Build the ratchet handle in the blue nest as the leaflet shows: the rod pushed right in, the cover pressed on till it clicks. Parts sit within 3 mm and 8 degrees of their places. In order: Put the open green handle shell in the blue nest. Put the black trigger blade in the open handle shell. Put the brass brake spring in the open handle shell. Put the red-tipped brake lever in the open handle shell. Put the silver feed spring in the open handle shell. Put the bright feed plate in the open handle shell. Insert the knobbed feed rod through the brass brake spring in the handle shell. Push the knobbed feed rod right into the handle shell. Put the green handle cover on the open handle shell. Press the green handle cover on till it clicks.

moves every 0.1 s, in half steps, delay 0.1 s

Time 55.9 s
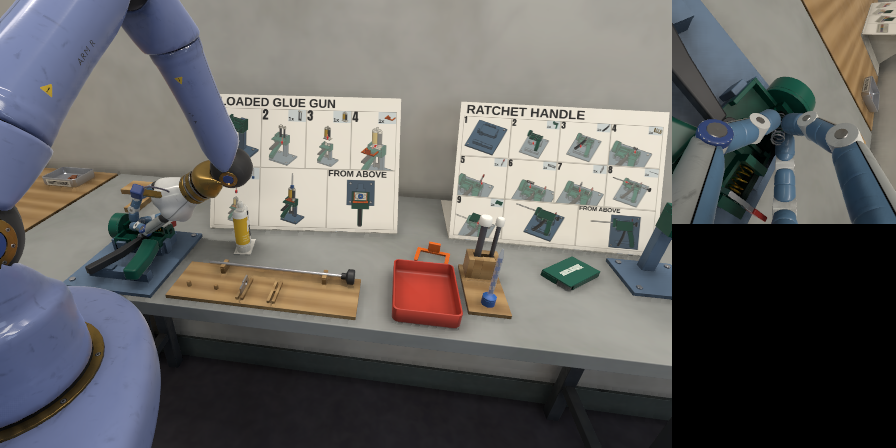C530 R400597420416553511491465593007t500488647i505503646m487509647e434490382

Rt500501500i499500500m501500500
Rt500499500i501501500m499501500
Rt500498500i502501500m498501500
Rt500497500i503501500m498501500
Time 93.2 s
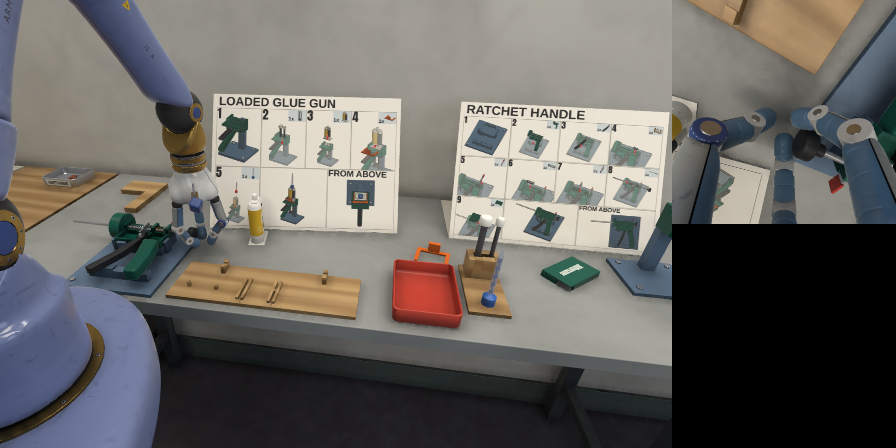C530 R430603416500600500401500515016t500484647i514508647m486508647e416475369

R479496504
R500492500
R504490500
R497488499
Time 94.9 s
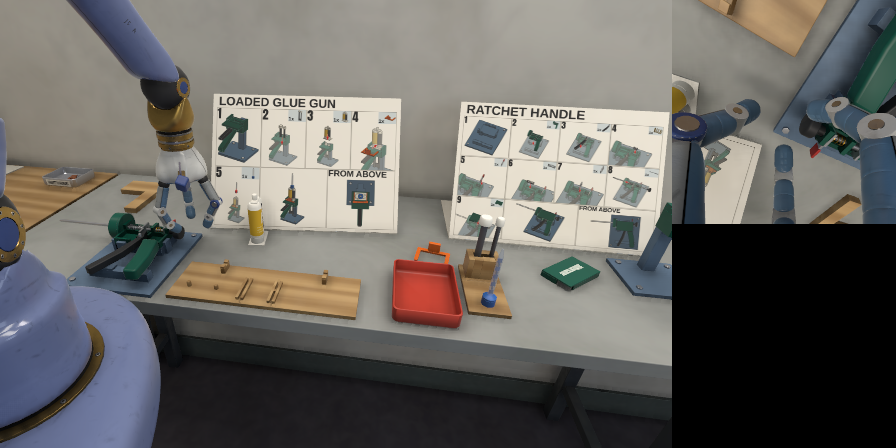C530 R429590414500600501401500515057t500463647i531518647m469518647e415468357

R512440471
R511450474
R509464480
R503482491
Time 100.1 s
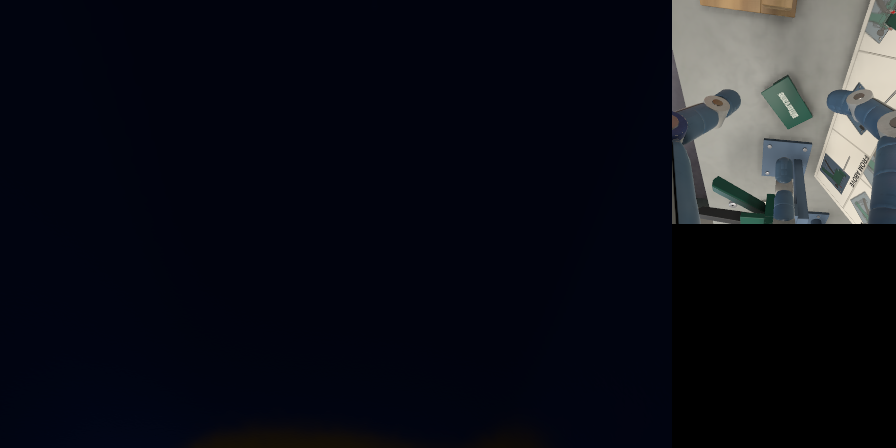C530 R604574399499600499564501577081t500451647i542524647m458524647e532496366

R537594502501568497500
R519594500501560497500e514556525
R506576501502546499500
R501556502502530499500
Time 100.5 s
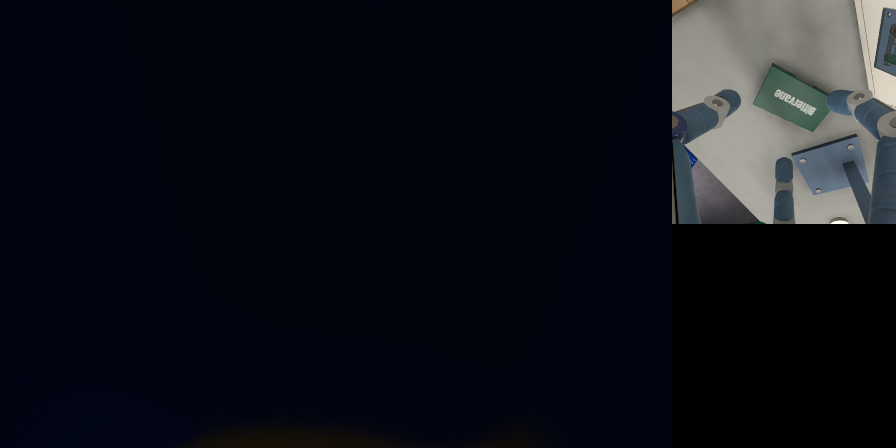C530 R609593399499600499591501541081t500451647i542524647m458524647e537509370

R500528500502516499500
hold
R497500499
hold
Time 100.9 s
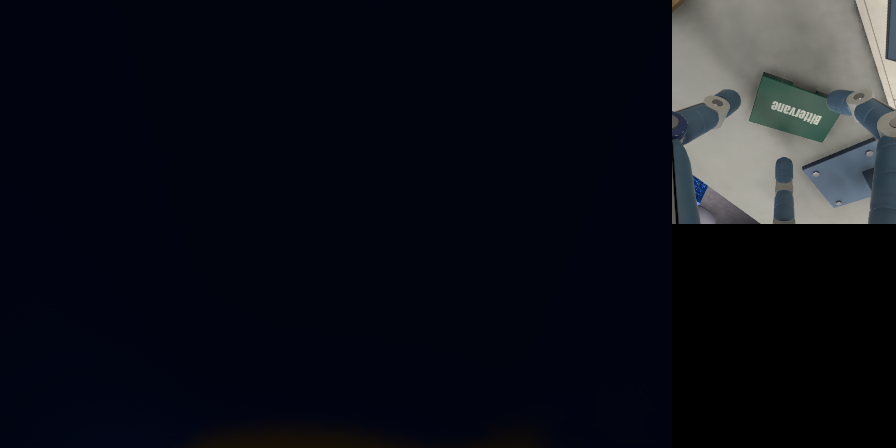C530 R609597399500600500594500535081t500451647i542524647m458524647e537511371

R500500500
R501502502
R503516501
R504528499
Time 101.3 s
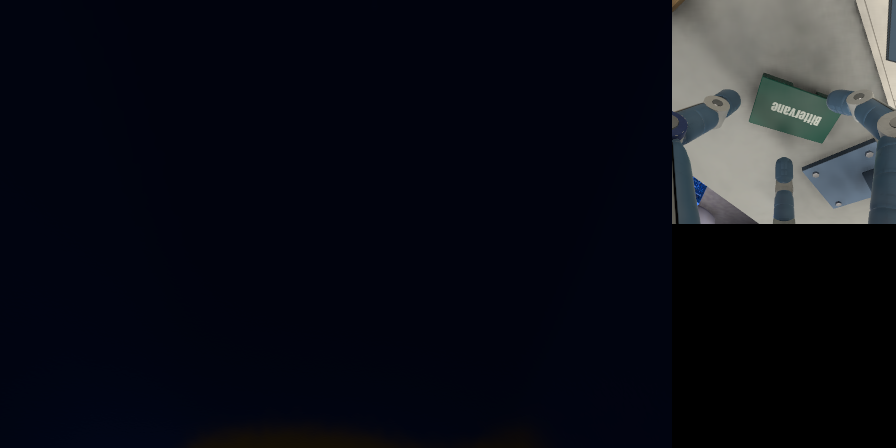C530 R609598400500600500594500535081t500451647i542524647m458524647e537512371

R504532499
R503530501500502500500
R500526500
R500522500
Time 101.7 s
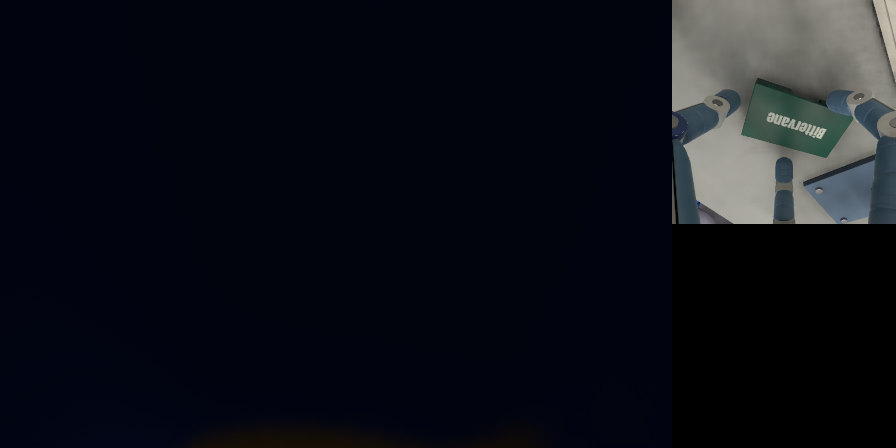C530 R610605399499600500594500534081t500451647i542524647m458524647e539515372

R500512500
R500504500
hold
Rt500506500i495497500m505497500
Rt500511500i490494500m510494500
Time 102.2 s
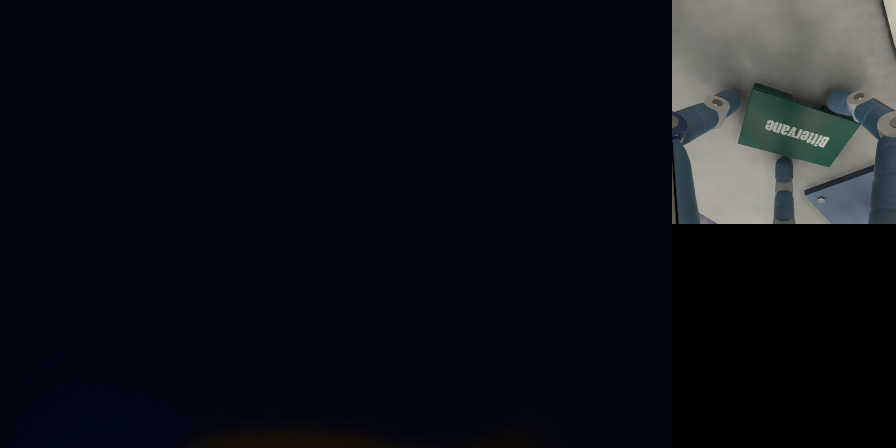C530 R610607400500600500594500534079t500452647i541524647m459524647e539516372

Rt500512500i490494500m510494500
Rt500505500i497498500m503498500
Rt500502499i496498499m504498499
Ri495498498m505497498
Rt500506498i492496498m508495498
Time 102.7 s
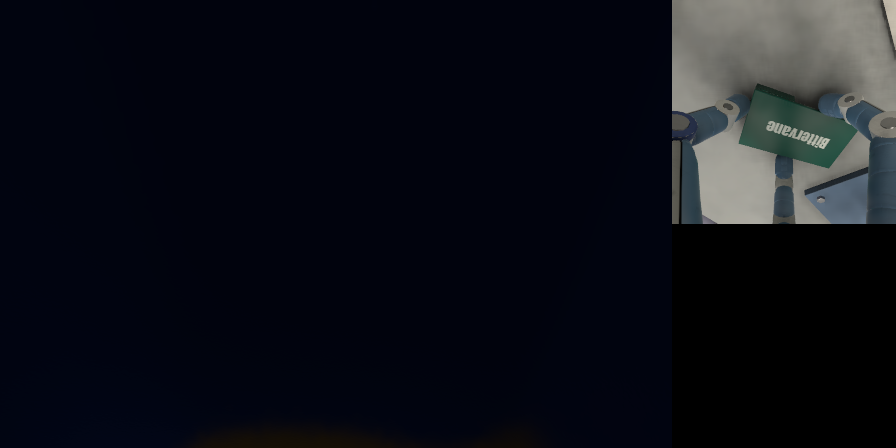C530 R610607400500600500594500534066t500459647i536520647m464521647e539516372

Rt500506499i493497499
Rm508496499
hold
Rm508497499
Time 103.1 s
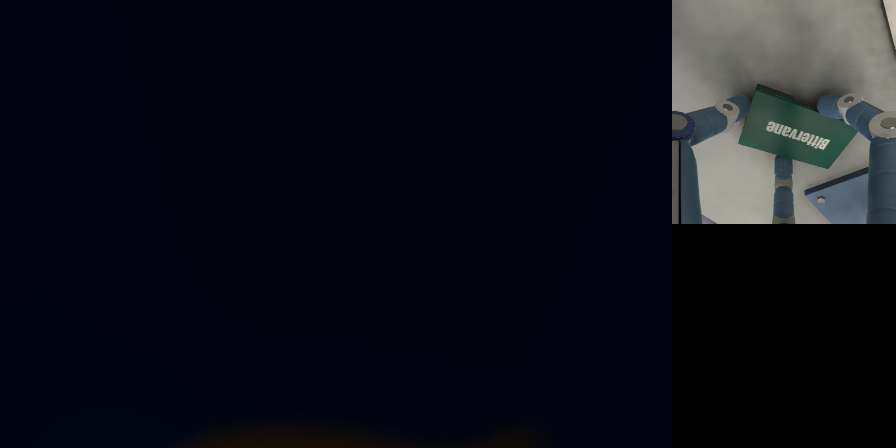C530 R610607399500600500594500534065t500460647i535520647m464520647e539516372

R500488500
R500466500
R499452498
R499446498
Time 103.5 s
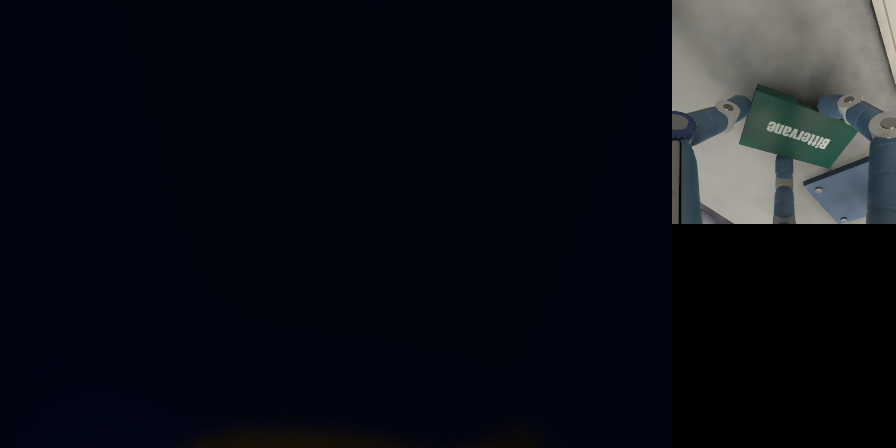C530 R610601399500600500594500534065t500461647i535520647m464521647e538513371

R498446501
R498446501500498500500
R496446501
R494446502
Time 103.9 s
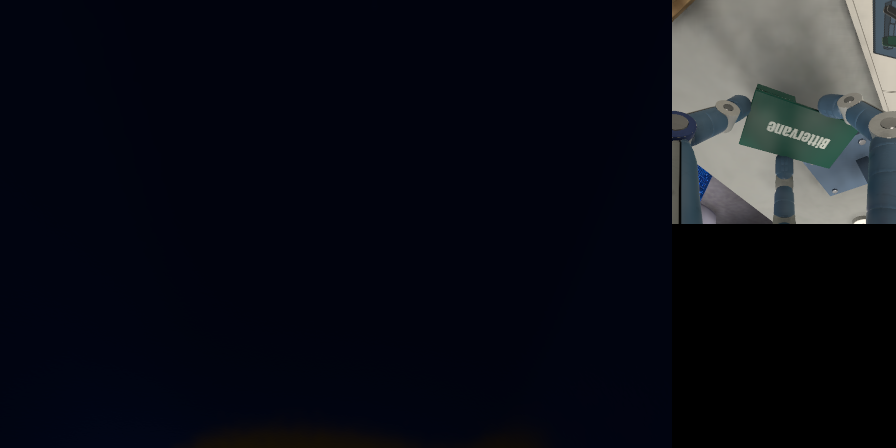C530 R610589399500600500594500535065t500461647i535520647m464521647e536507369

R493446500498498501500e489482498
R492448498498496501500
R488450500500496500500
R484450501500496500500
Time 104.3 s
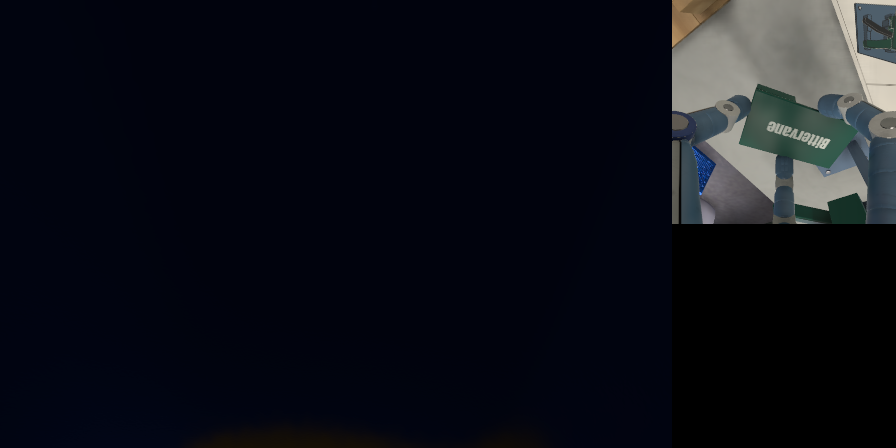C530 R608577399500600500593500537065t500461647i535520647m464521647e534502368

R476446504500492500500i492498498
R464442504498488501500
R443446504498482501500
R419462508498476501500
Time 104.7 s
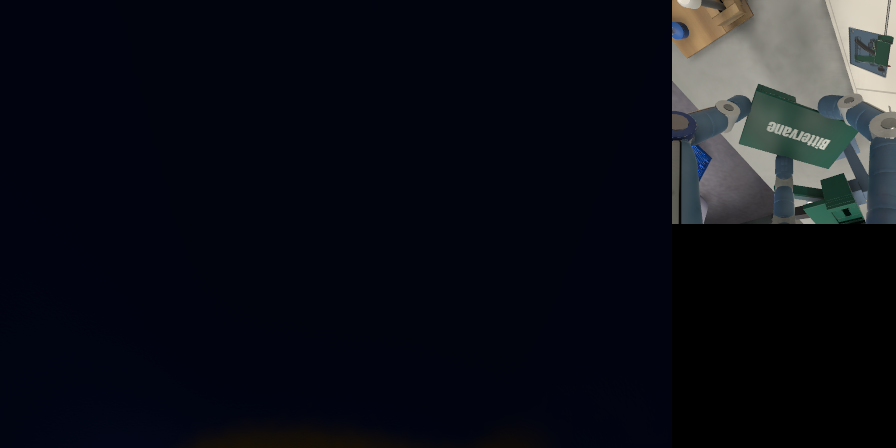C530 R599565400500600500589500546064t500461647i534521646m464521647e526493367

R401476510498470501500
R394490510498468504500e420452490
R392498511498468504500
R393500512497466502500
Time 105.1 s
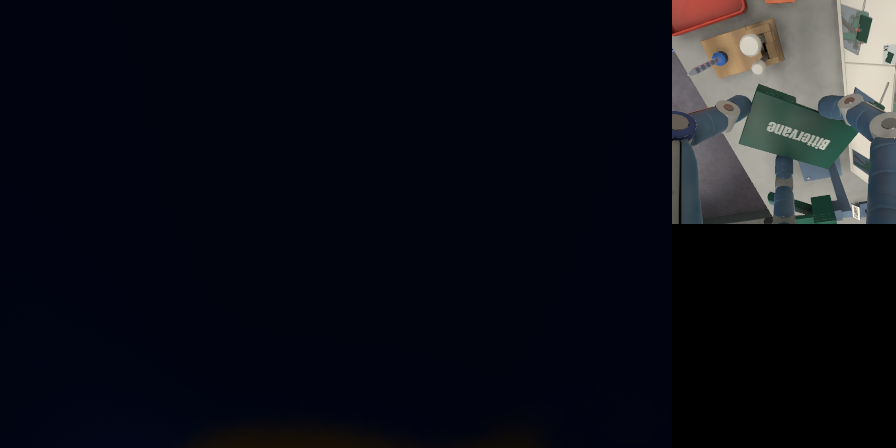C530 R577562402499600499576501565064t500461647i534521646m464521647e508481363

R392500511497466502500
R392500511497466502500
R392500511497466502500
R394500510499468503500
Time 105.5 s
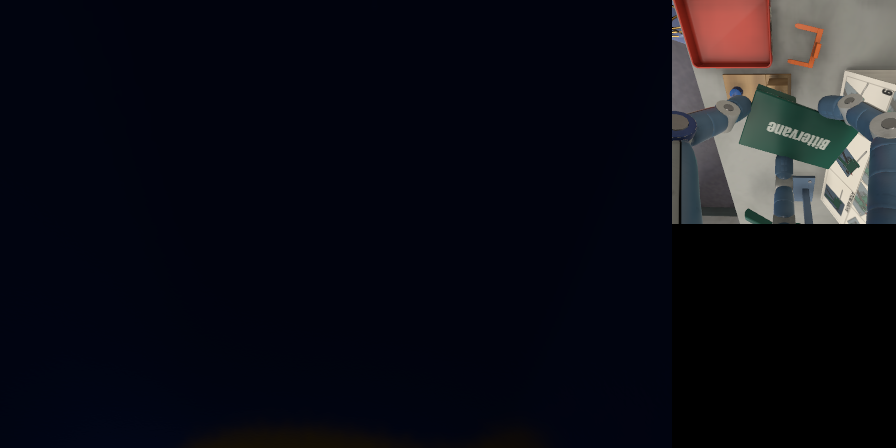C530 R553562404500600498557502582064t500461647i534521646m464521647e495473356

R394500510499468503500
R394500510497468502500e458482468
R394500510497468502500e460486471
R394498510498466504500
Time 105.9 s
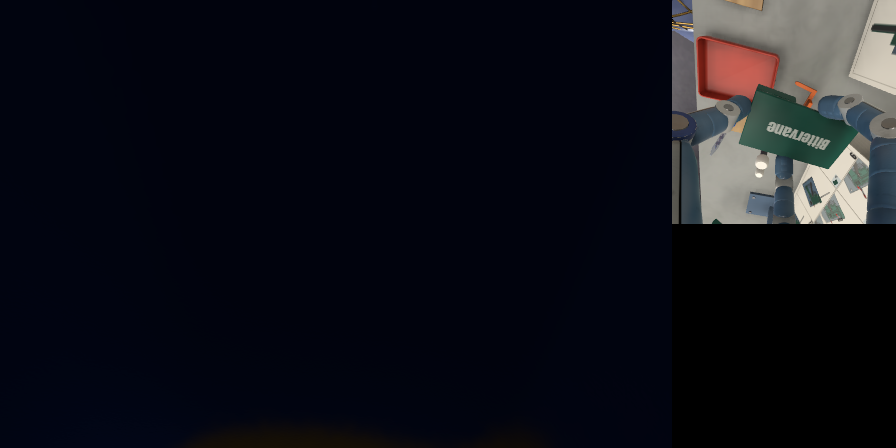C530 R529563406500600496535504594064t500461647i534521646m464521647e486468347

R394498510498466504500
R395500511498468501500
R395500511499468503500
R394500510498468504500
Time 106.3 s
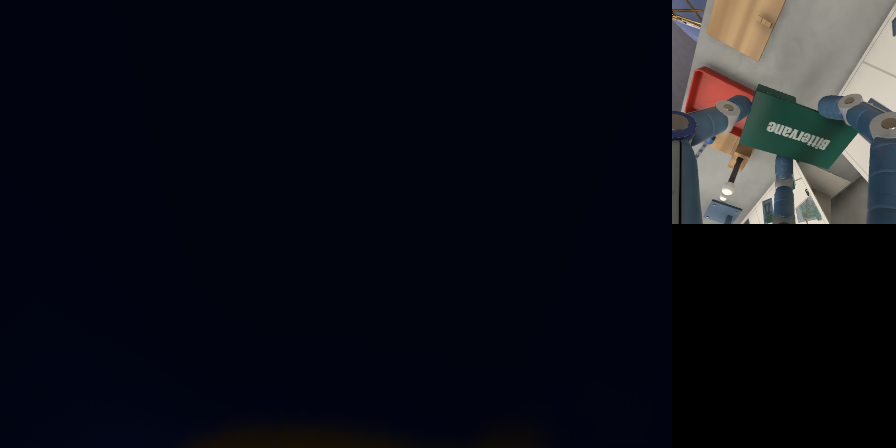C530 R506562408499600495510505599064t500461647i534521646m464521647e481465341

R397498510498468504500
R395498511501468504500
R397500510501468504500t500503499i493497499m509497498
R394500510498466504500
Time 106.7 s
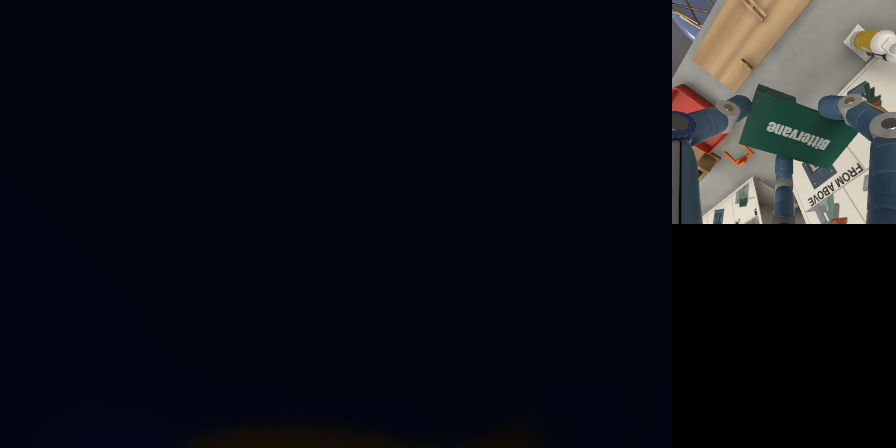C530 R482562410499600494484505599064t500461647i534521646m464521647e476465340

R395500511498466504500e466510506
R397500510501468504500
R397500510501468504500
R395498511501468504500
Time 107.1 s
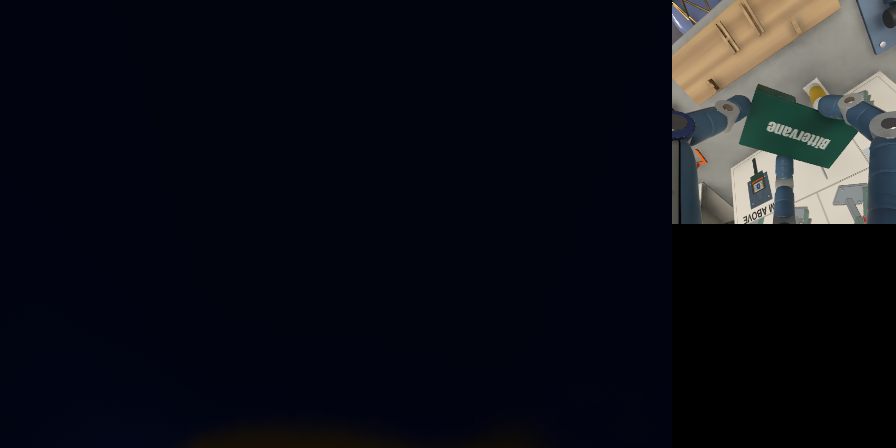C530 R459562411499600493460506591065t500461646i535521646m464521647e469468342

R395500511499468503500
R394500510498468504500
R396500508499468506500
R397500510501466504500
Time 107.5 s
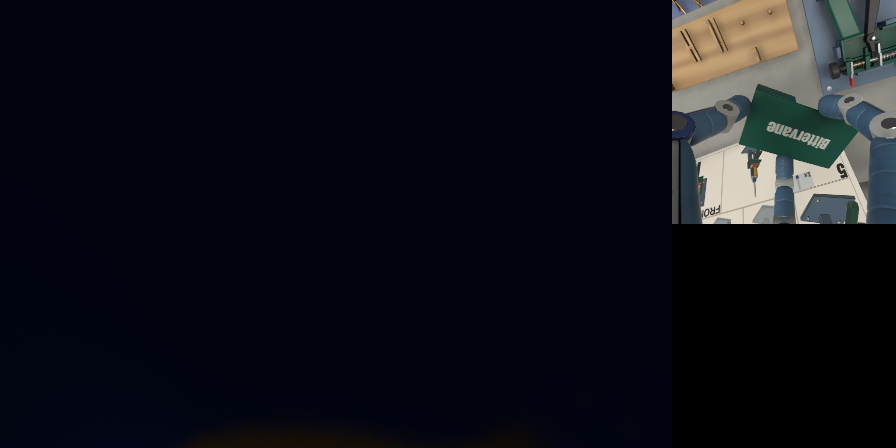C530 R435562413498600491438506578065t500461646i535521646m464521647e460473346

R401508510501466504500e455534522
R408520510501466504500
R424538509501464504500
R442560507499464506500
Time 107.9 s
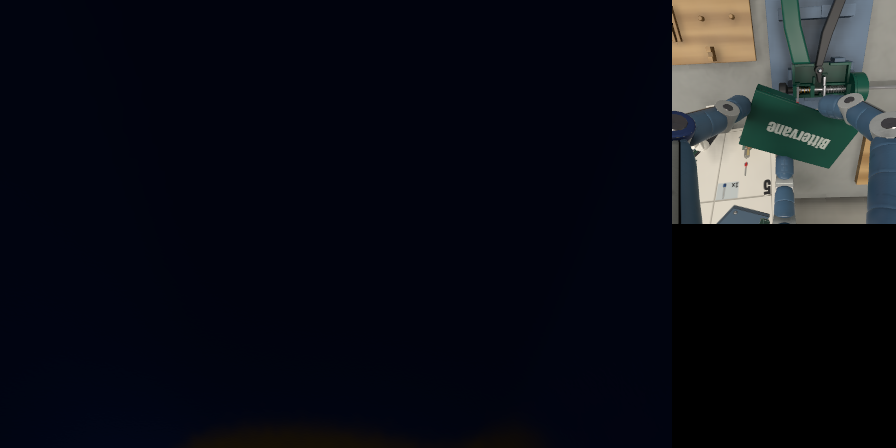C530 R415567415499600490419505559065t500461646i535521646m464521647e451481351

R460576505499466506500
R476586504502466506500
R489582502502470506500
R498564501501478504500
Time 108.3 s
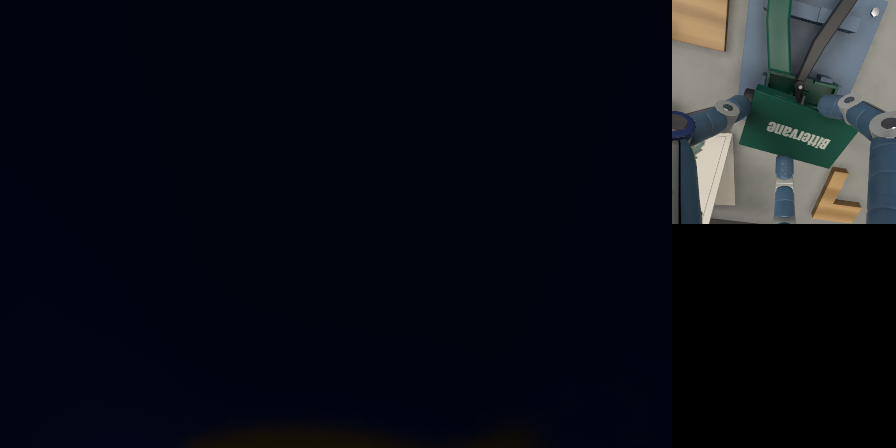C530 R408585415498599489407502537065t500461646i535521646m464521647e447490358

R500540500501488502500
R502516499
hold
hold
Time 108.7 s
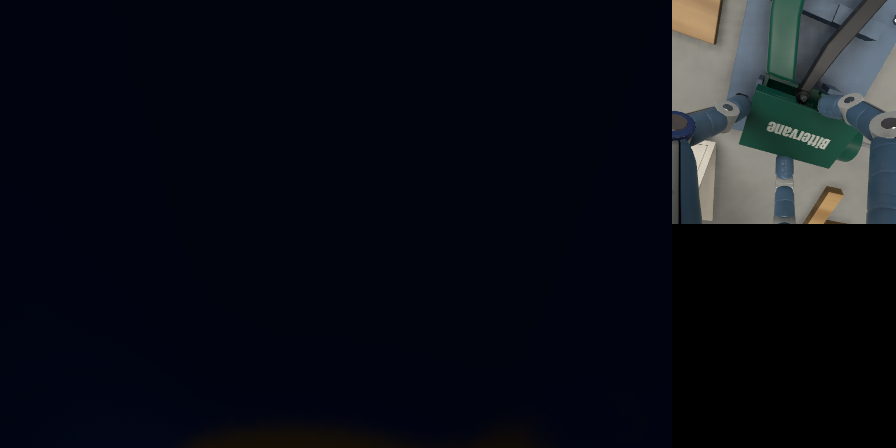C530 R408590415498599489405502531065t500461646i535521646m464521647e446491359

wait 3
R503500501
hold
hold
R500498500
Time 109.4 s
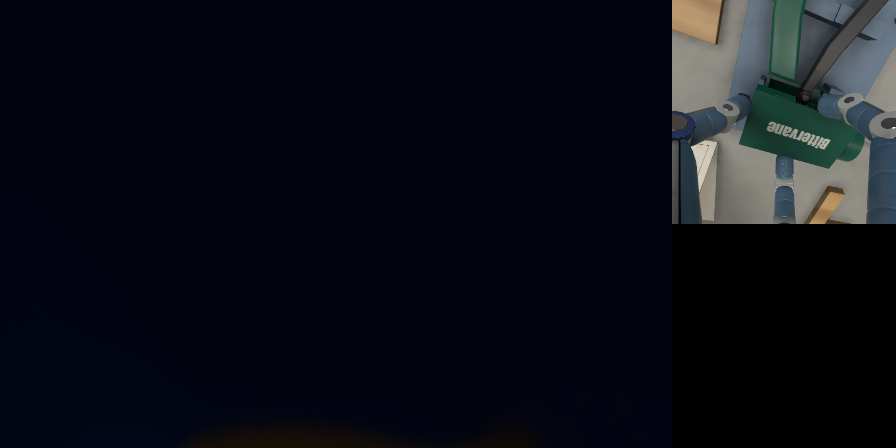C530 R409590415498599489405502532065t500461646i535521646m464521647e446491359

hold
R500500500498498501500
R497504499494496502500
R496508501492496503500
R493514500
R494516499
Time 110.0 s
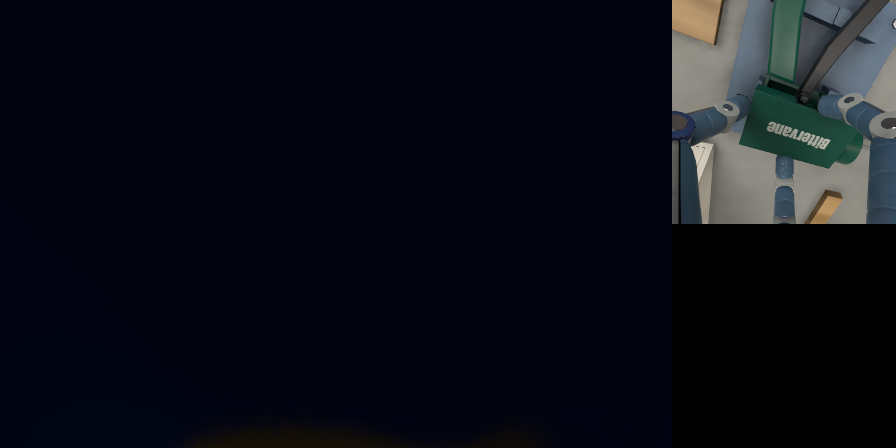C530 R408591416497599486404502529065t500461646i535521646m464521647e446494361

R498512497
R500504493
R500504493509500499500
R498508494518500498500
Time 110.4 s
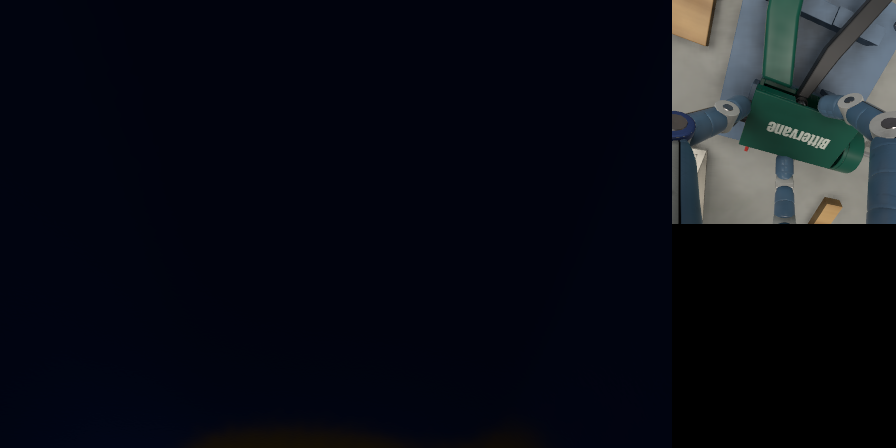C530 R407594415497599486404501529065t500461646i535521646m464521647e446493360

R497512495519500497500
R498514497518500495500
R499508498512500497500
hold
